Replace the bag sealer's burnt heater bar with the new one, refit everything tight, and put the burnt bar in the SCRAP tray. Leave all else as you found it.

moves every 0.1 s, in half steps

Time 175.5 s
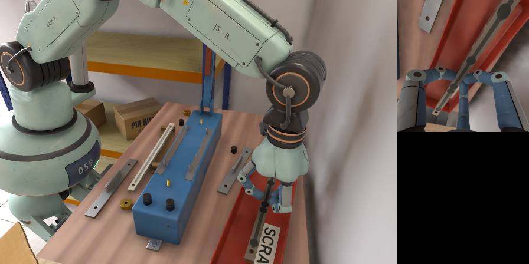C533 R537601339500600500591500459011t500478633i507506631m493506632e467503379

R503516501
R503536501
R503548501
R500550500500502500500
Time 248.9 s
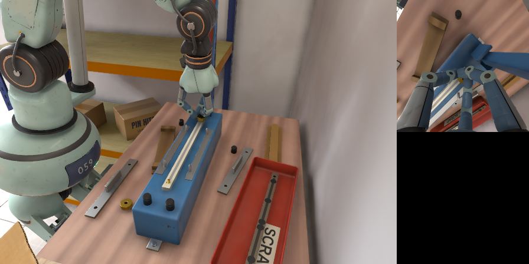C533 R503590406503599513600498490006t500486644i508491639m506504637e436471406

Rt500516492i483503493
R509500495
Ri483501493m504494497
R507498496505498496500t500510494i489505496m497498501
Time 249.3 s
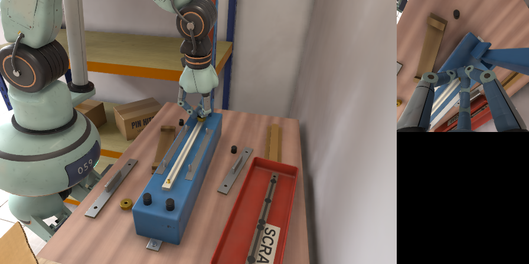C533 R503590406503599513599499488006t500486645i508491640m505503637e436471406

R509496495509492495500t500498499i502512503m485506507
R509496495504456488500t500490501i513518506m476511509
R507498496498418482500t500490502i514520507m474511509
R505500496496400480500i513520505m475510507
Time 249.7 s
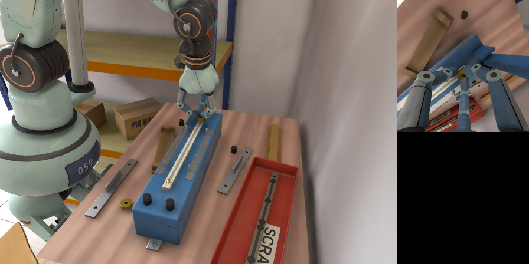C533 R504588405505598518598491519017t500478646i518505645m495507640e435470406

R504504499494398481500i505509502m474510508
R502506499494398481500t500499500i500503500m475509508
R502506499494398481500m476510508
R500502500494398481500m499501501
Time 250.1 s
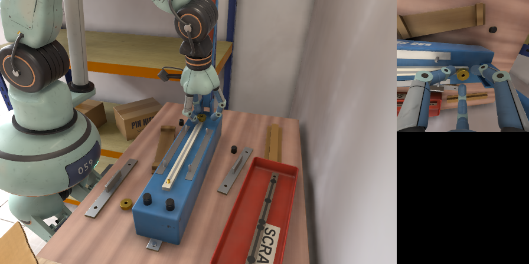C533 R504589405505598518564483575040t500475647i523513647m471515648e435471406

R498500501494398481500m508497499
R500500500494398481500m510496498
R500500500496398480500m506497498
R500500500496400480500
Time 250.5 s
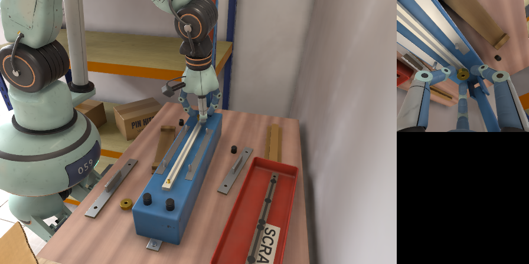C533 R504589405505598518490483598036t500475647i522513647m476514647e435470406

R500500500494400481500m502499500
R500500500494400481500
R501500502494406483500
R500500500496442489500
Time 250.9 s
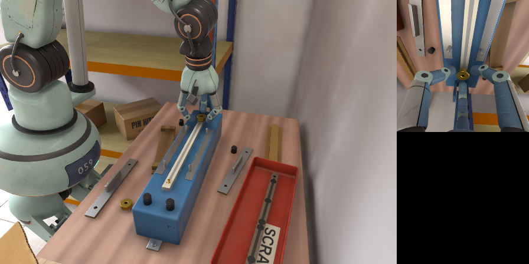C533 R504589405505598518419494558034t500475647i522513647m478512647e435471406

R500500500499480496500
Rm499502500
hold
Rt500506500i496497500m505499500
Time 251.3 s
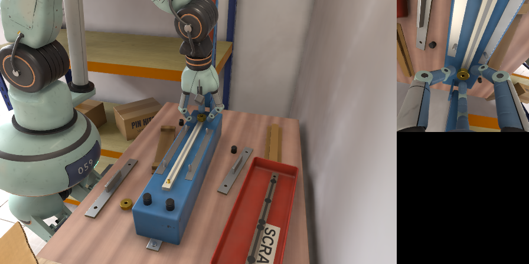C533 R504589405505598518414495551033t500475647i522513647m479511646e435471406

R499502503494500502500m504498500
R499504503490500503500t500506500i496497500m504498500
R501504502492500502500t500506500i495498500m504497500
R500502500496508501500t500500499i495498500m500499500
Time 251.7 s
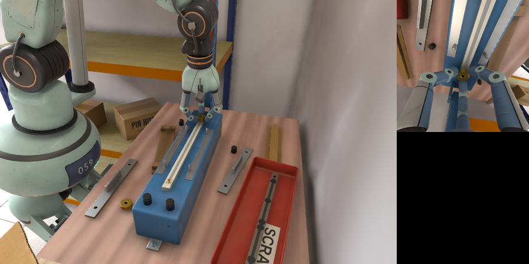C533 R504589405504599513414496552023t500481648i517510647m483510647e436471406

R499500498500542506500i495498500
R500500500504580511500t500509496i492495496m510494495
R500502500504598513500t500517493i485491490m519489489
R500500500504602513500t500521490i477489485m525484484
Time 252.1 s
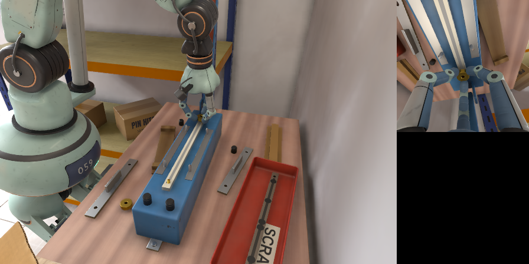C533 R504590405504599513449491586020t500483646i517506647m485512647e436471406

R500500500504604513500t500514494i482495491m517486490
R498500501505602515500t500515493i479497490m514483490
R501502502505602515500t500516492i476498488m512480490
R503506501503602516500t500518491i477499489m514477488
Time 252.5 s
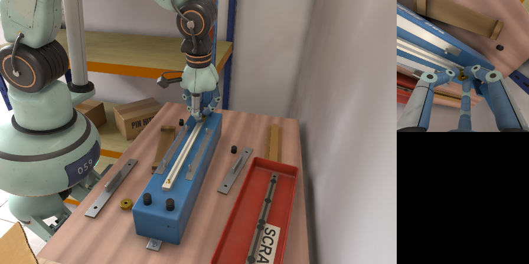C533 R503589405504599514533486593016t500484646i514501644m490515645e435470406

R504506501502602514500t500519490i479494488m518481487
R506508500502604514500m517479486
R504506501504604513500
R506506498504602513500
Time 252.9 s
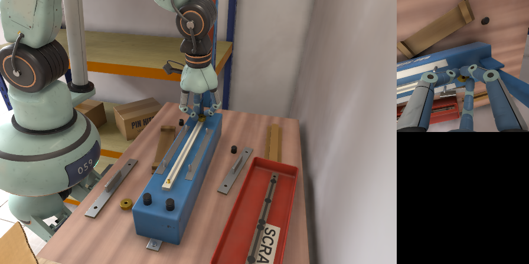C533 R503589405504599513585490551015t500486645i513495642m498519643e435470406

R506504498502602514500
R508502498502596512500i482502491m507477490
R507502496502560508500
R506500494i485505494m502479493
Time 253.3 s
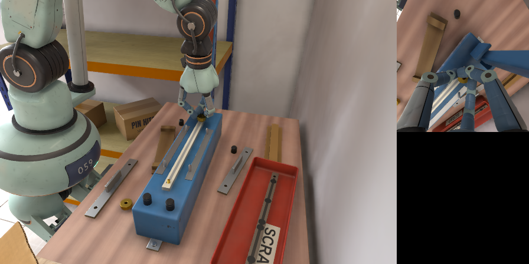C533 R503590406503599513599498490014t500486645i509491639m506518639e436471406

hold
hold
R506496494505500496500t500515492i490503495m501484495
R506494494508494493500t500505497i498507501m493489501
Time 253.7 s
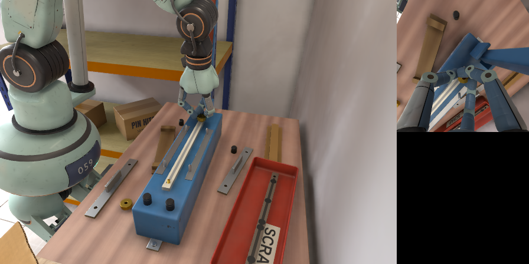C533 R503590406503599516599498489015t500486645i509491639m507517639e436471406

R506494494504458488500t500493501i510514506m481496506
R504494494498420482500t500490501i514517507m475500508
R505498496496402480500t500489502i515518507m475508509
R504502499494396481500t500494501i507515504m475508508
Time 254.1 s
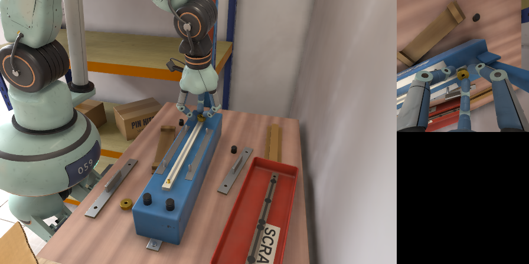C533 R504588405505598518588487545026t500475647i523508646m492511641e435470406

R502504499494398481500t500498500i501507501m475507507
R502506499494396481500i498502500m474506507
R502506499494396481500t500501500m487501503
R502500499496398480500m504497499
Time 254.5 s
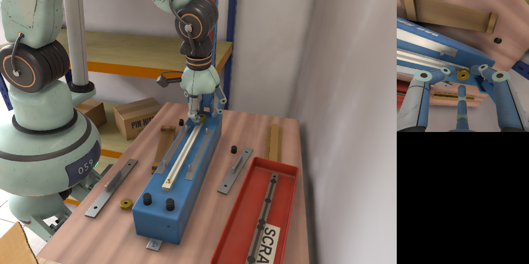C533 R504589405505598518530482594042t500475647i522513647m468515648e435470406

R500500500496400480500m509497498
R500500500494398481500m508498499
R500500500494400481500
R500500500496400480500
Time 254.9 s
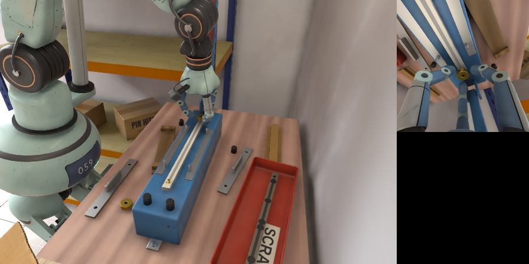C533 R504589405505598518455486588034t500475647i522513647m478512647e435471406

R500500500496398480500m501500500
R501500502494406483500
R501500502496442489500
R500500500499478496500
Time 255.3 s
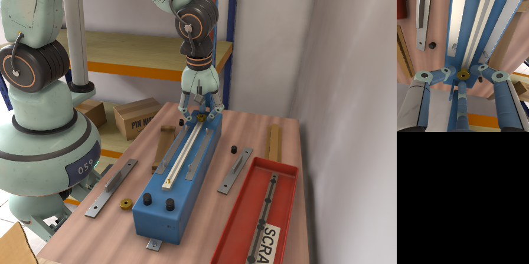C533 R504589405505598518415495552033t500475647i522513647m479511646e435471406

hold
Rm499502500
Rt500505500i495497500m504499500
R499502503494500500500
R501504502490500501500t500505500i495497500
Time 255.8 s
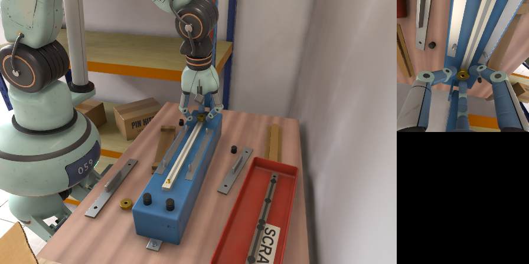C533 R504589405505598518414495551029t500478647i520511647m481511646e435471406

R501504502492502502500t500505500i494497500m504498500
R500502500497508503500t500505500i495497500m504497500
R500500500500542506500t500504498i495497497m504498498
R500502500503580510500t500510495i486492492m513492493
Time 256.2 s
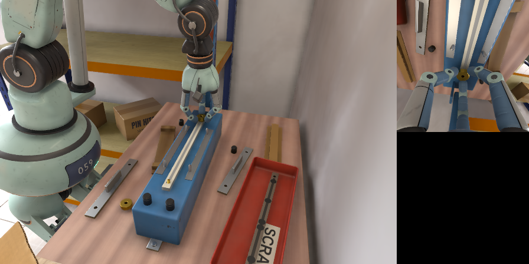C533 R504589405504599513422495562022t500481647i517508648m484511647e436471406

R500502500504598513500t500517490i478489485m520486486
R500500500504602513500t500519489i475490484m521482484
R500500500504604513500t500516492i477496488m516481488
R498500501505604515500t500516492i473498487m514480489
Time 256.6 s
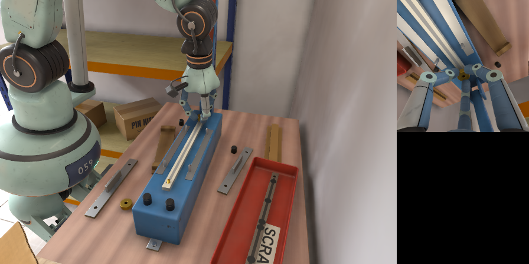C533 R504589405504599513486488598018t500484645i517501645m490514644e435470406

R501502502505604515500t500517491i472500486m513478489
R504504501503602516500i476502489m513475487
R506504500502602514500i479497488m516480487
R508504499502604514500
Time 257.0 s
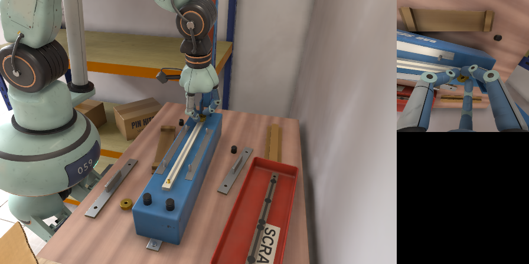C533 R503589405503599513559487580016t500485645i512496642m495519643e435470406

R508502499504604513500m510478490
R508500498504602513500i482503492m505477493
R507500496504602513500t500516491i484506493m500478495
R508498493502594512500t500518491i485506495m498477496
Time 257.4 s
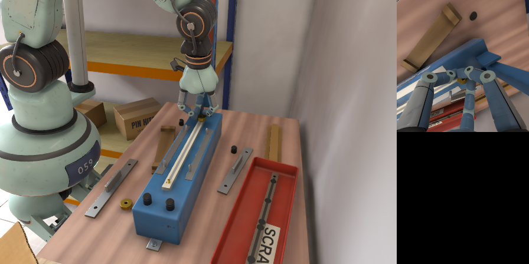C533 R503590406503599514599495516012t500486644i506490638m505516639e436471406

R508498491500560506500t500518491i488508498m496477497
R506498492501522502500t500516492i487505495m499480495
Rt500516492i485504493m502491497
R511500496499500498500t500517492
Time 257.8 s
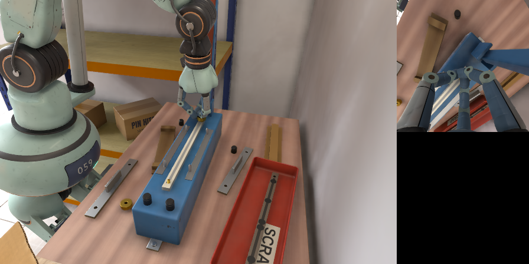C533 R503590406503599514599499489003t500488645i506491639m504502637e436471406

Rt500517491i483504493
Ri485502493m504494497
R511498496505500496500t500510494i490505496m498498500
R511496496509494495500t500497499i504512503m485505506
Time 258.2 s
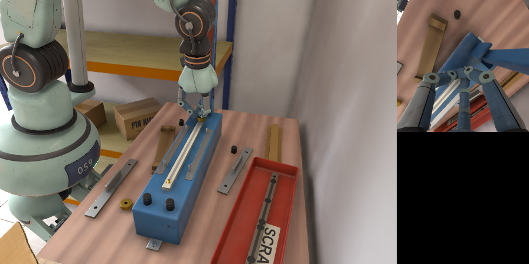C533 R503589406504599515599498488003t500488645i507491640m504503638e435470406

R511496496505458490500t500488502i514518506m477510509
R510498497499418484500t500487502i516520507m476510509
R508502498495400478500t500490501i515522506m476511508
R504506499495396478500t500496500i507512502m476511507
